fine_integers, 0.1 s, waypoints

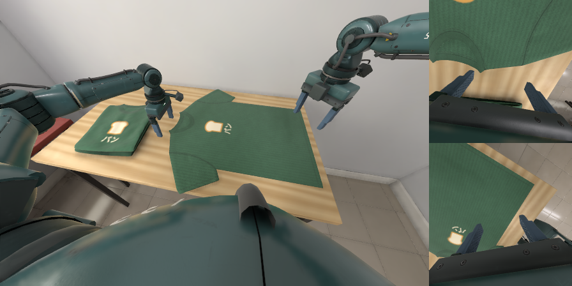R 512 -202 241, -1 0 -100, -76 -65 0, 79. L 510 319 110, -1 1 -100, -100 -2 1, 110. Base. Head 12 50. Camera 105 16 532, 63 13 -77, 21 -98 0
51179,-20178,24081,28516,-13135,-98,7929,51027,31947,10984,22395,-21986,-175,11000,0,0,0,2099,8721

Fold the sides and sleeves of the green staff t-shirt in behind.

51397,-23658,20214,27023,-16002,-103,7601,50981,32007,10976,22397,-21987,-184,11000,-17,-22,0,2077,8693
